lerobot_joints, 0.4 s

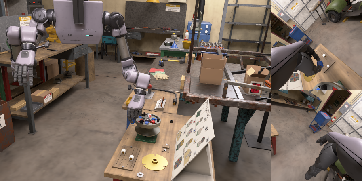R joints 24 17 127 -162 112 -169, 476 -199 400, 0 0 -100, 100 0 0, 96, tips 15 -12 123, 26 105 124, 5 106 125, -16 106 122, -40 102 103. L joints -3 16 110 31 -73 -28, 454 295 162, 3 5 -100, -84 54 0, 4, tips 14 -33 124, 22 -60 126, 5 -44 63, -12 -42 56, -28 -39 51. Torso joints 619. Base. Camera 1601 122 778, -92 14 -36, 14 99 4
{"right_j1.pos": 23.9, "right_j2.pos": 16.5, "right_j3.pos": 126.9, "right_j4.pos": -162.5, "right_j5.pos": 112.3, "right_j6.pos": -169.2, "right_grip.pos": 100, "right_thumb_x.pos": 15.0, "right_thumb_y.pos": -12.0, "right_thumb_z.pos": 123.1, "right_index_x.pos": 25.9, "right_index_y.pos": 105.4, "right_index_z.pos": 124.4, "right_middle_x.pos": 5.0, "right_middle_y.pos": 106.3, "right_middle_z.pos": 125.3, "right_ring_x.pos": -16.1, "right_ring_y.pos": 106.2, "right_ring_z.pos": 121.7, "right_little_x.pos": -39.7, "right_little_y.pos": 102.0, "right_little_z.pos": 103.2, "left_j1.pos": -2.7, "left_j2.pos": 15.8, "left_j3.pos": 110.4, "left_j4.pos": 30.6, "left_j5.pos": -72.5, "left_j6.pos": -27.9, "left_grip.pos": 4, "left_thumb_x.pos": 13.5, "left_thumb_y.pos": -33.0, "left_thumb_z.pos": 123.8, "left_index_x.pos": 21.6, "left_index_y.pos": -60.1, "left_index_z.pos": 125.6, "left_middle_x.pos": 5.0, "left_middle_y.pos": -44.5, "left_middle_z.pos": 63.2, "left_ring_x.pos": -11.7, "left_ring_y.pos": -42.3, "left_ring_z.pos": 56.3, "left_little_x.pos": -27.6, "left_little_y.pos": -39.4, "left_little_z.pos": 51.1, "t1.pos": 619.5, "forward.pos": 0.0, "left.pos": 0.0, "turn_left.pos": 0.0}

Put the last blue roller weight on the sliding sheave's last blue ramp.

{"right_j1.pos": 23.9, "right_j2.pos": 16.5, "right_j3.pos": 127.0, "right_j4.pos": -162.6, "right_j5.pos": 112.2, "right_j6.pos": -169.4, "right_grip.pos": 100, "right_thumb_x.pos": 15.0, "right_thumb_y.pos": -12.0, "right_thumb_z.pos": 123.1, "right_index_x.pos": 25.9, "right_index_y.pos": 105.4, "right_index_z.pos": 124.4, "right_middle_x.pos": 5.0, "right_middle_y.pos": 106.3, "right_middle_z.pos": 125.3, "right_ring_x.pos": -16.1, "right_ring_y.pos": 106.2, "right_ring_z.pos": 121.8, "right_little_x.pos": -39.7, "right_little_y.pos": 102.0, "right_little_z.pos": 103.2, "left_j1.pos": -22.7, "left_j2.pos": 46.7, "left_j3.pos": 123.5, "left_j4.pos": 50.6, "left_j5.pos": -55.1, "left_j6.pos": -20.1, "left_grip.pos": 0, "left_thumb_x.pos": 17.5, "left_thumb_y.pos": -44.0, "left_thumb_z.pos": 120.8, "left_index_x.pos": 20.6, "left_index_y.pos": -48.1, "left_index_z.pos": 120.7, "left_middle_x.pos": 5.0, "left_middle_y.pos": -45.5, "left_middle_z.pos": 62.2, "left_ring_x.pos": -11.7, "left_ring_y.pos": -43.3, "left_ring_z.pos": 55.3, "left_little_x.pos": -27.6, "left_little_y.pos": -40.4, "left_little_z.pos": 51.0, "t1.pos": 619.5, "forward.pos": 0.0, "left.pos": 0.1, "turn_left.pos": 0.0}
